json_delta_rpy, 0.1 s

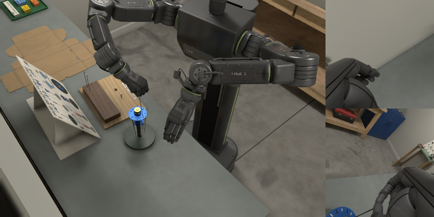R 465 -65 290, 0 0 -100, -40 92 0, 0, tips 15 33 91, 16 43 92, 6 38 53, -9 36 47, -18 35 43. L 546 159 347, 0 0 -100, -100 0 0, 81, tips 13 10 103, 18 -89 104, 3 -90 105, -11 -90 102, -24 -88 86. Base. Camera 1061 493 1155, -52 -39 -76, -60 80 0

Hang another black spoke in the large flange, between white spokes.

{"right": {"position": {"x": 0.6, "y": 2.8, "z": -0.8}}}
